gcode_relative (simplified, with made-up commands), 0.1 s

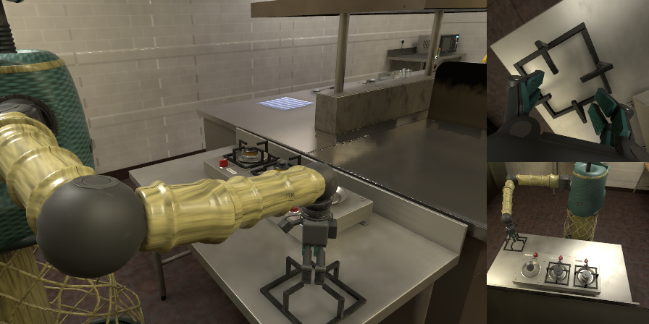R 692 -504 919, 1 1 -100, 49 87 1, 88. Base. Camera 326 -1075 1475, 30 87 -38, 94 -33 -3

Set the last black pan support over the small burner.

G4 P0
